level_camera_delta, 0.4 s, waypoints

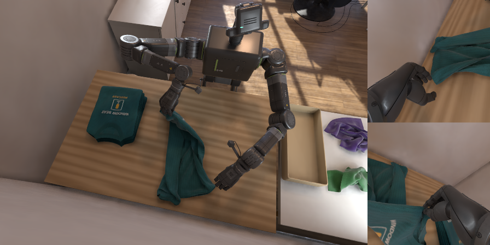R -79 868 434, -11 98 -14, -60 -18 -78, 0, tips 15 40 125, 22 52 126, 2 47 125, -13 47 122, -28 49 110. L 178 964 126, -2 100 -1, 80 2 60, 34, tips 15 -23 124, 21 -71 125, 4 -72 126, -13 -72 121, -28 -74 110. Base. Camera 1070, -1 92 40, 100 1 0

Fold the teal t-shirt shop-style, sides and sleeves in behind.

R500500500500500500500t505537480i497475488m503490495r500500500l500500500 L473537482499501500499t500500500m500500500r500500500l500500500 B500500500
